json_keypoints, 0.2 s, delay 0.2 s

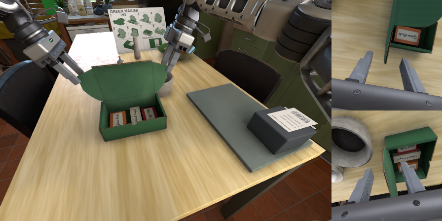R 590 -152 182, 2 40 -91, -100 -1 -3, 51. L 588 146 182, 2 -40 -92, -100 1 -3, 50. Base. Head -15 42. Camera 121 -22 399, 72 -19 -67, -26 -97 0
{"right": {"points": [587.7, -200.7, 291.6, 625.4, -151.6, 182.9, 554.9, -152.6, 181.0]}, "left": {"points": [584.9, 194.5, 292.2, 552.8, 146.9, 181.1, 622.9, 146.0, 183.4]}, "base": [0.0, 0.0, 0.000], "head": [-0.262, 0.735]}

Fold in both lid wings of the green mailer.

{"right": {"points": [585.4, -194.4, 280.4, 599.0, -146.0, 170.9, 579.1, -146.2, 170.2]}, "left": {"points": [583.5, 191.4, 280.9, 577.2, 143.0, 170.9, 597.1, 142.6, 171.7]}, "base": [-0.2, 0.0, 0.000]}
